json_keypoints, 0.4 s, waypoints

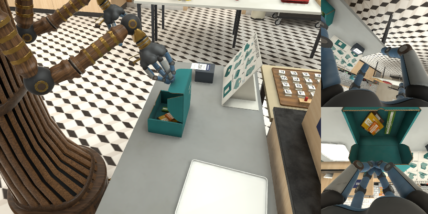R 683 -36 242, 56 -13 -82, 72 56 40, 4, tips 0 -10 179, 10 2 181, -2 13 180, -12 1 180. L 447 421 273, 55 5 -83, -83 13 -54, 61, tips 0 41 179, 146 0 157, 0 -40 179, -146 0 158. Base. Camera 663 -1034 841, -2 80 -60, 100 2 0
{"right": {"points": [615.5, -20.0, 340.5, 674.0, -42.7, 237.5, 691.3, -29.4, 247.2], "thumb": [0.0, -10.1, 179.2], "index": [9.6, 2.4, 180.7], "middle": [-2.1, 13.3, 179.9], "ring": [-11.8, 0.5, 179.6]}, "left": {"points": [380.7, 414.9, 372.4, 413.5, 426.3, 250.5, 480.8, 415.5, 294.8], "thumb": [0.0, 40.7, 178.8], "index": [146.4, 0.2, 157.1], "middle": [0.2, -40.2, 179.1], "ring": [-145.5, -0.1, 157.8]}, "base": [0.0, 0.0, 0.000]}

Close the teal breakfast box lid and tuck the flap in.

{"right": {"points": [637.5, -25.5, 415.7, 688.2, -44.6, 308.2, 703.3, -33.6, 315.2], "thumb": [0.0, -6.1, 176.3], "index": [4.4, 2.5, 176.0], "middle": [-1.6, 6.7, 176.7], "ring": [-5.5, 0.9, 176.6]}, "left": {"points": [380.7, 414.4, 372.4, 413.5, 425.9, 250.6, 480.8, 415.0, 294.8], "thumb": [0.0, 40.6, 179.0], "index": [146.1, 0.2, 157.1], "middle": [0.3, -40.6, 179.2], "ring": [-145.5, 0.0, 157.8]}, "base": [0.3, -0.3, 0.000]}
